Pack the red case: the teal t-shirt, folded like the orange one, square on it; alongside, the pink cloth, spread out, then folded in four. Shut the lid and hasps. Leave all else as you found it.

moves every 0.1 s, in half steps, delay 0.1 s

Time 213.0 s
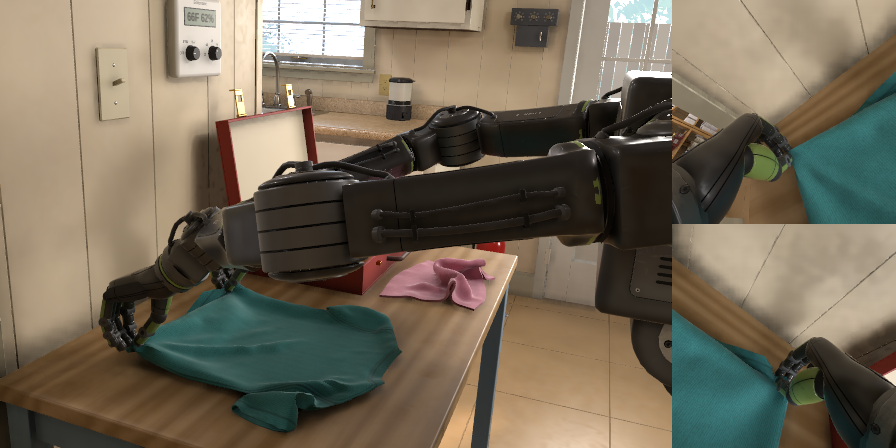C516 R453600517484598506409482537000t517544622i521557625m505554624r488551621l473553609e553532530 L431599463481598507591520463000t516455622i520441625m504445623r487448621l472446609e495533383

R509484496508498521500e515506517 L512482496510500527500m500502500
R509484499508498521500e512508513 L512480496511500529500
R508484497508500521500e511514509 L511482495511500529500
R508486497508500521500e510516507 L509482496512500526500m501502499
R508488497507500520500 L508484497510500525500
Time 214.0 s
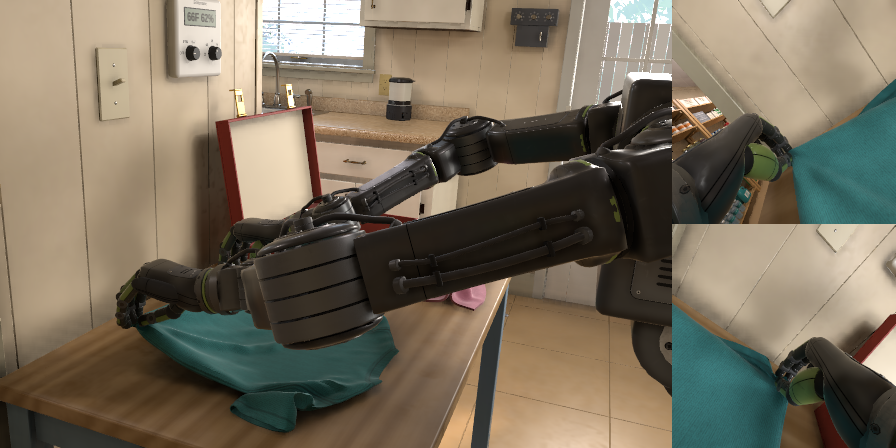C516 R455593517454587519420450533000t517544622i521557625m505554624r488551621l473553609e560537536 L433590461443579523573561471000t516455622i520441625m505445624r487448621l472446609e497542372

hold
hold
hold
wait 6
Rt500506497i499492497m500499499r500502500l499502500 Lt500495498i500509498m500501500r500499500l500498500
Rt499498500i500497499m499502500r500506500l499506500 Lt499504501i500504499m500498501r500495500l500495500
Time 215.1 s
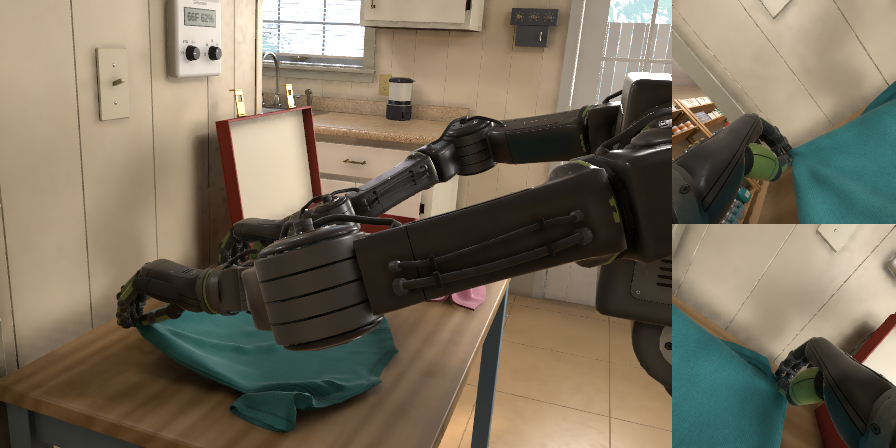C516 R455594517454587519419450533000t517544622i521557625m505554624r488551621l473553609e560537536 L433590462443579523573562471000t516455622i521441625m505445624r487448621l472446609e497542372

R500496500500500503500t499489502i500504500m499507501r500508500l500508500 L502496499500502500500t499512503i500498500m500494501r500491500l500493500
Rt499488502m500507501r500509500l500507500 Lt499513503i500496500m499493501r500492500l500494500
R503496500t499488502i500507501m500507501r500508500l500508500 L500496500t499512501i500493500m500494500r500493500l500493500
Rt499494501i500504500m500504500r500506500l500506500 Lt500506500m500496500r500495500l500494500
R503494500t500495500i500505500m500505500r500505500l500506500 L502496499t500504500i500496500m500496500r500496500l500494500
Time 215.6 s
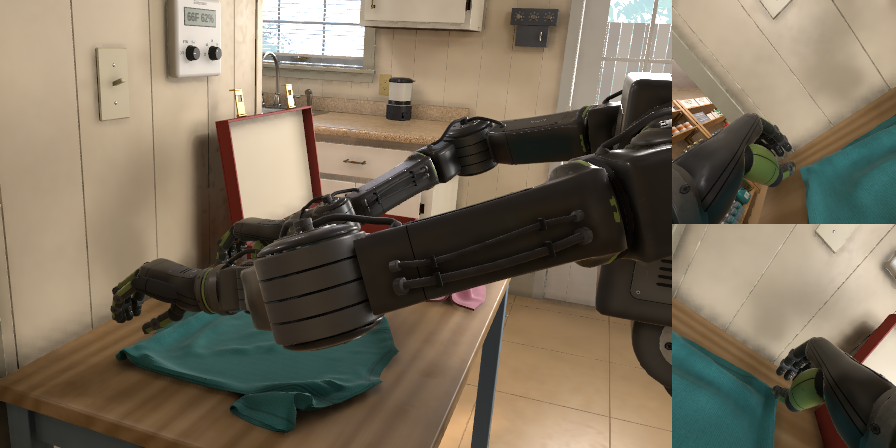C516 R455593517453586519420450533017t515531624i521562626m504563625r488563621l472564609e560537536 L433590462443579524573562470016t515469624i521438625m504438625r487438621l473437609e497542372

Rm500503500 L503494498t500503500i500497500m500496500r500496500l500496500
R503494500r500503500l500503500 L502494499499500498500i500497500l500497500
R504492502498500494500m500501500 L500492497496500491500
R506488505495500486500i500501500 L501490494493500483500t500501500m500499500r500499500
R512482506494500485500 L503484488490500480500l500499500
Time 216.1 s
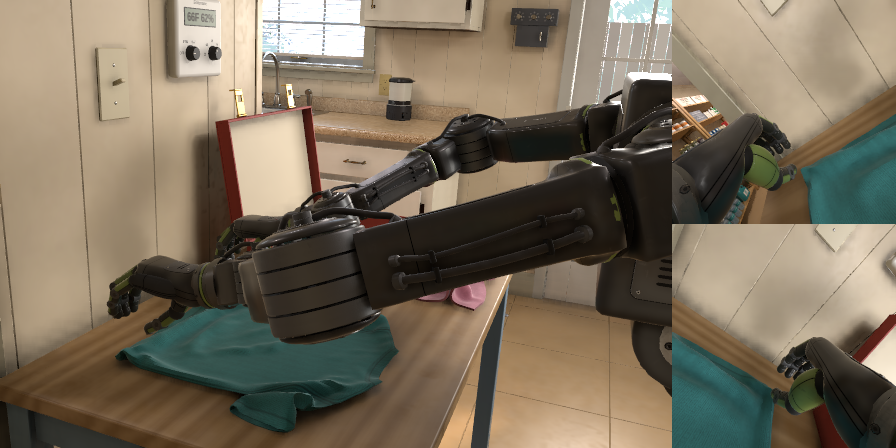C516 R455592517456588518418453533024t515527624i521566626m504566625r488567621l472569609e561536537 L433589461447582522576557469024t515473624i521433625m504434625r487433621l473431609e497540372

R517476507494500485500t500499500m500501500 L505480484491500477500t500501500i500499500m500499500r500499500
R522472506494500485500 L506476481491500477500
R524470510494500485500t500499500i500501500m500501500r500501500l500501500 L509472479491500477500t500501500m500499500l500499500e492452496
R528466512494500485500 L508470474491498477500
R529464513494500485500t500499500m500501500 L509470471492498479500t500501500r500499500
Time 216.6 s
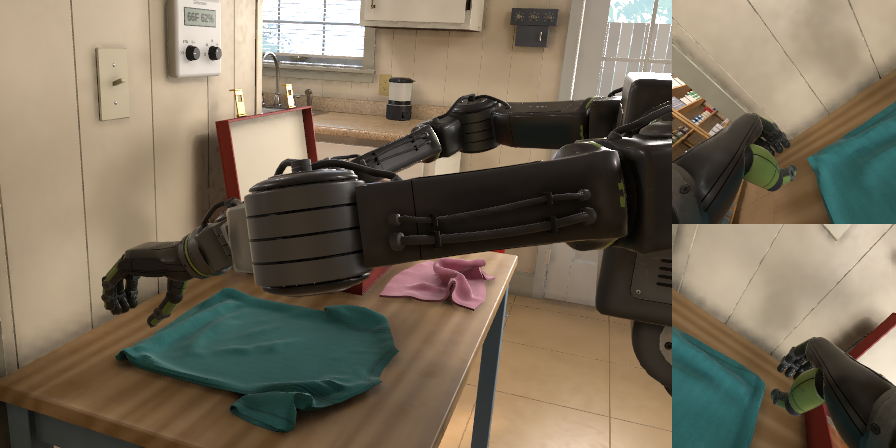C516 R460586520469594512413467536026t515526624i521568626m504568625r488568621l472570609e562527541 L435584456466593514586537465027t515474624i521432625m504432625r487432621l473430609e495530369

R532462514494500485500 L512468472492500479500
R532462514494500485500e516462515 L512468472490500480500
R520476508e507474507 L507480483493500487500
L503492493
R502498499
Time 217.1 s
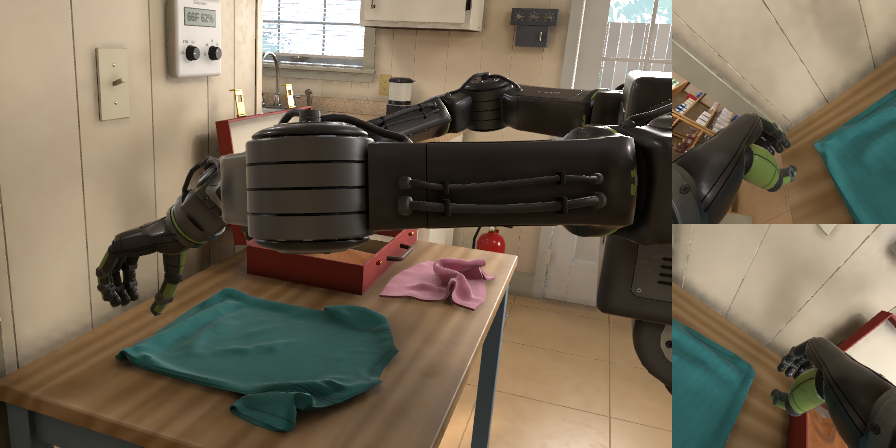C516 R468578523480598508410478537028t515526624i521568626m504569625r488569621l472570609e567518545 L438578450481598508590521463027t515474624i521432625m504432625r487431621l473430609e495520365

L502498499
L503498500500500500500
hold
hold
R504498499
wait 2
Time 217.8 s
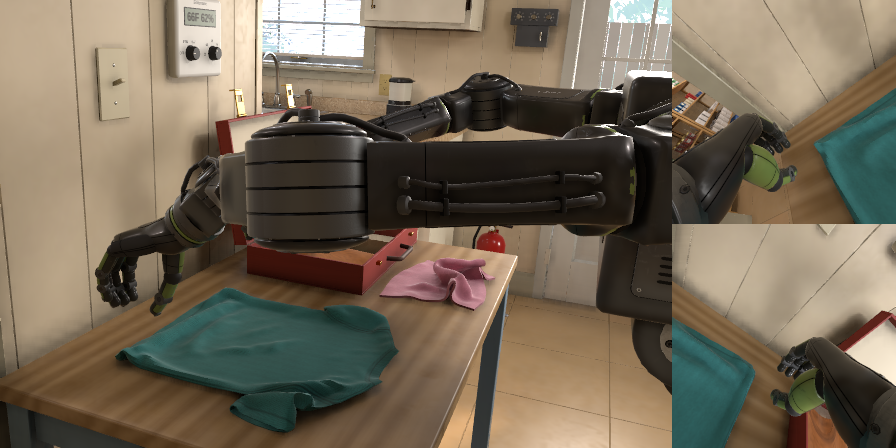C516 R467578522480598508410478537028t515526624i521568626m504569625r488569621l472570609e567518545 L437578450481598508591521463027t515474624i521432625m504432625r487431621l473430609e495520365

hold
R510496497499494498500 L510496493500506500500
R518496494499490498500 L516496488499512498500r500501500
R523496494502486499500 L521498485499514498500
R526498491500484497500t500501500i500499500m500499500 L525498484499516498500t501499500
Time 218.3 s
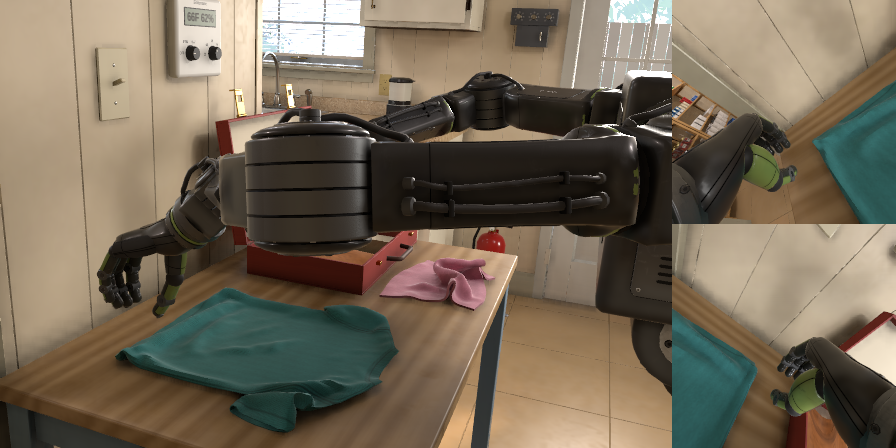C516 R470578522480598507408479532028t515526624i521568626m504569625r488569621l472570609e569518546 L439578448482598508588520458027t515474624i521432625m504432625r487431621l473430609e495520363

R527500490500482497500 L527498483499518498500m500501500
R530500491500480497500r500499500 L527500483498520497500m500499500r500501500l500501500
R533500491499478496500 L530502481498522497500t500495499i500502500m500501500
R535500490499476496500i500499500l500499500 L532500479498524497500t499500500i500499500m500499500
R536500489499474496500 L534500478498526497500t500496500i500502500m500501500
